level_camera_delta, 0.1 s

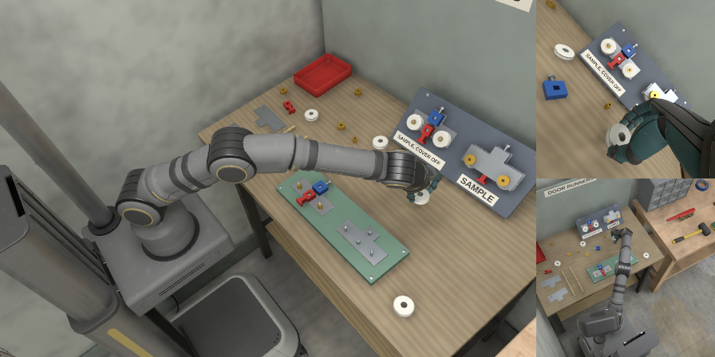R 216 828 578, -1 100 0, 81 1 59, 34, tips 13 15 105, 18 61 105, 3 62 105. Base. Camera 891, -13 77 62, 99 17 0

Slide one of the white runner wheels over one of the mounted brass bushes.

R452481505500494505485t503528492i499482495m500489497 B500500500
